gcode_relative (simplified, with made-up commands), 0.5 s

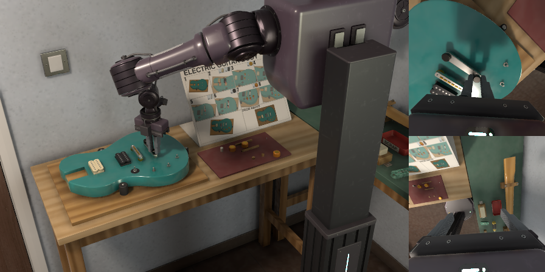R 378 -346 409, 0 0 -100, 0 -100 0, 110. L 440 377 99, 0 0 -100, -79 -61 0, 17. Base. Camera -990 733 1045, 80 -30 -52, -37 -93 -3

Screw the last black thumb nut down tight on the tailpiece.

T1 G91 G1 X-0.1 Y0.4 Z0.1
T2 G91 G1 X0.0 Y-0.8 Z-0.4 A-0.1 B0.1 C-59.7 S0.0
